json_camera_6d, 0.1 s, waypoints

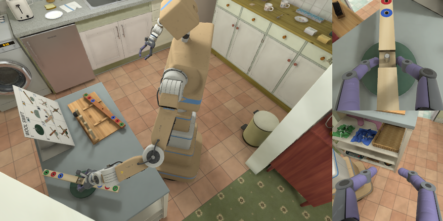R -184 -432 1542, -50 85 16, -76 -52 39, 41, tips 0 -29 146, 0 28 147. L -448 375 1019, -70 32 64, 19 -78 60, 31, tips 0 24 146, 0 -24 146. Base. Camera 1100, 1 -60 -80
{"right": {"position": [-0.184, -0.432, 1.542], "rotation": [-0.410, -0.073, -0.909, -0.761, -0.522, 0.385], "gripper": 0.041, "thumb": [0.000, -0.029, 0.146], "index": [0.000, 0.028, 0.147]}, "left": {"position": [-0.448, 0.375, 1.019], "rotation": [-0.692, -0.540, -0.479, 0.194, -0.778, 0.598], "gripper": 0.031, "thumb": [0.000, 0.024, 0.146], "index": [0.000, -0.024, 0.146]}, "base": [0.000, 0.000, 0.000]}

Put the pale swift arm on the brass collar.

{"right": {"position": [-0.184, -0.433, 1.543], "rotation": [-0.405, -0.071, -0.911, -0.763, -0.522, 0.380], "gripper": 0.041, "thumb": [0.000, -0.029, 0.146], "index": [0.000, 0.029, 0.147]}, "left": {"position": [-0.448, 0.375, 1.019], "rotation": [-0.696, -0.541, -0.472, 0.202, -0.779, 0.594], "gripper": 0.042, "thumb": [0.000, 0.030, 0.146], "index": [0.000, -0.029, 0.146]}, "base": [0.000, 0.000, 0.000]}
